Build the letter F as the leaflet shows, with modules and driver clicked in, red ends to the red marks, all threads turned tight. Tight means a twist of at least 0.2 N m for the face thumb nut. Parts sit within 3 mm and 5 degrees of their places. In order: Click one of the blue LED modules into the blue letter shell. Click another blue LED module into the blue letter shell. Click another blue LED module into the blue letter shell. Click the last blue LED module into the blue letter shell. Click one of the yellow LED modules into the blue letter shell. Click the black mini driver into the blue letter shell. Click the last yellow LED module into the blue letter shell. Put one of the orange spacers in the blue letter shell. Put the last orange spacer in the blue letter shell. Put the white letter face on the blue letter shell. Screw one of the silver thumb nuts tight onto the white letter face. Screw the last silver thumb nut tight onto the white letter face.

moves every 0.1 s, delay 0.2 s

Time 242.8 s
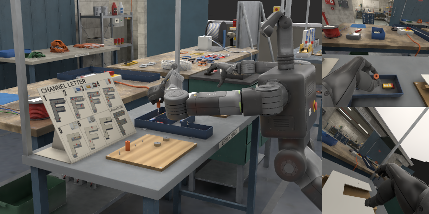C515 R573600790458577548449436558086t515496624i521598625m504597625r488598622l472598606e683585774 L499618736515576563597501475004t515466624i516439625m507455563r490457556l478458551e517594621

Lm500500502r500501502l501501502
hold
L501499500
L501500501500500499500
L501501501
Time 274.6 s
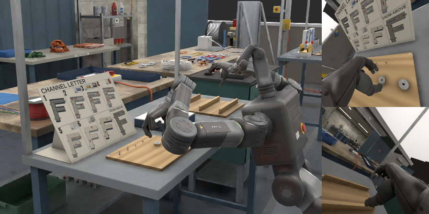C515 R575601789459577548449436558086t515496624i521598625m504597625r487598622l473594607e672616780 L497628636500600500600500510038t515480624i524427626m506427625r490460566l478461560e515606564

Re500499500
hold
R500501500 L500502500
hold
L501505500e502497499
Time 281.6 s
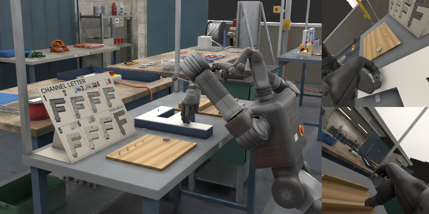C515 R575600789458576549450436558086t515496624i521598625m504597625r487598622l473594607e671617780 L531627683501600500533500594018t515473624i524440625m506439625r490457556l478458551e533559633

L501502500500514500500
L501502499500528500500t502483495
L501502499501545500500m500508497
L500502499501556499500e491499473
L500502499500561499500
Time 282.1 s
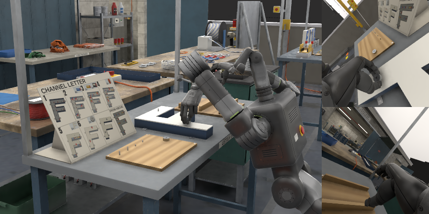C515 R575600789458576549450436558086t515496624i521598625m504597625r487598622l473594607e671617780 L531627683500600500564500577018t516473624i524440626m506439625r490457556l478458551e531559630

L501502499500563500500t500483495i499510496m499507497
L501502499500564500500e477516452
L501502499500563500500
L501502499500563500500e474533445
L501502498500563500500
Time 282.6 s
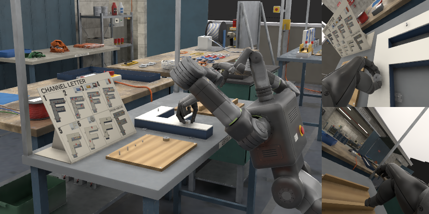C515 R575600789458576549450436558086t515496624i521598625m504597625r487598622l473594607e671617780 L530627684501600500599499488018t516473624i525440625m506440625r490457556l478458551e524562613

L501502498500559500500e480542452
L501502498501555500500
L501502498501553500500t499483495i498509497m500506498
L500502498500551500500e485542485
L500502498500551500500e481552502
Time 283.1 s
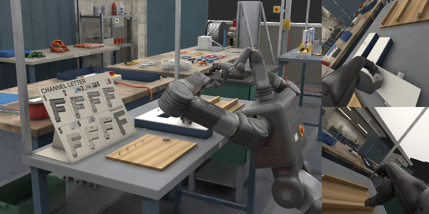C515 R575600789458576549450436558086t515496624i521598625m504597625r487598622l473594607e672617780 L531627684500600500532500405018t516473624i525440625m506439625r490457556l478458551e512585586

L499502498500552500500
L499502498500555499500
L499502498500558500500
L499502498500561499500
L499502498500563499500t498485496i497511497
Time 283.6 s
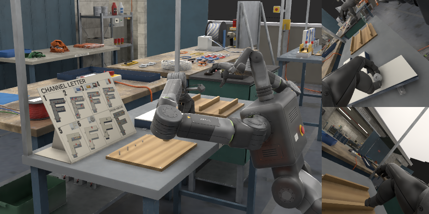C515 R575600789458576549450436558086t515496624i521598625m504597625r487598622l473594607e672616780 L531628684500600499442499418018t516472624i525439625m506439625r490457556l478458551e504604594

L499502498500563500500
L499502499500563500500e502504558
L499502499500564500500e507487552
L499502499500559500500e511470540
L499502500500554500500e518447529
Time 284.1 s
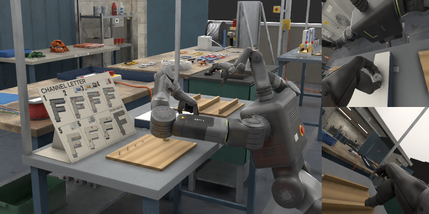C515 R575600789458576549450436558086t515496624i521598625m504597625r487598622l473594607e671617780 L531628683500600500401500515018t515472624i524439626m506438625r490457556l478458551e504607620

L499501499500545500500e523437519
L499501499500526501500e517458511
Lm500509496
hold
hold
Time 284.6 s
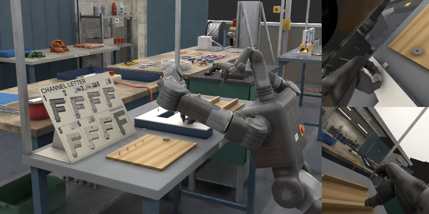C515 R575600789458576549450436558086t515496624i521598625m504597625r487598622l473594607e671617780 L531628683500600500428500570018t514472624i524439626m506438625r490457556l478458551e511587628

L500501500500499500500t501487497i498510497m500508497
L500501500500496500500t500494499i499504499m500504499
L500501500500486500500t501500500i500499500m500499500e498498492
L500501500501474500500t500501500i500499500
L500501500501458500500t500502500i500499500m500499500e495497470
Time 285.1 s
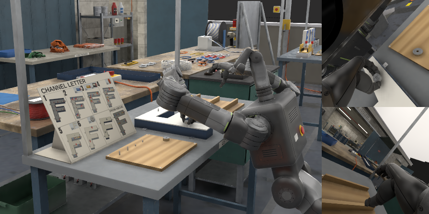C515 R575600789458576549450436558086t515496624i521598625m504597625r487598622l473594607e671617780 L531628683500600499425501566020t514473624i524439626m506437625r490457556l478458551e511587628

L500500499501445500500t500502500i500499500m500499500
L500500500500439500500t500504500i499497500m500497500e490510449
L500500500500436500500t501503500i499492499m500495499r500502504l500502504
L500500500501437500500t501501500i499492499l500501503
L500499499501438501500i499492499r500502506l501502505e511488446
